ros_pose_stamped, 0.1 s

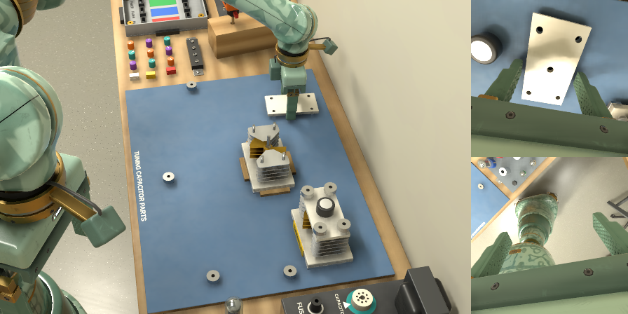R 385 -220 1308, 0 0 -100, 0 -100 0, 110. L 451 550 886, 0 -1 -100, 38 -92 0, 70. Base. Camera 663 -512 1864, -20 65 -73, 95 30 0
right_pose: {position: {x: 0.3849, y: -0.2205, z: 1.3079}, orientation: {x: -1.000, y: 0.000, z: 0.002, w: 0.000}}
right_gripper: {position: 0.1100}
left_pose: {position: {x: 0.4512, y: 0.5502, z: 0.8855}, orientation: {x: 0.981, y: 0.194, z: -0.001, w: 0.002}}
left_gripper: {position: 0.0702}
base: {forward: 0.0000, left: 0.0000, turn_left: 0.000}

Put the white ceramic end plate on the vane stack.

right_pose: {position: {x: 0.3851, y: -0.2206, z: 1.3079}, orientation: {x: -1.000, y: 0.000, z: 0.002, w: 0.000}}
left_pose: {position: {x: 0.4506, y: 0.5501, z: 0.8853}, orientation: {x: 0.981, y: 0.194, z: -0.002, w: -0.002}}
left_gripper: {position: 0.0302}
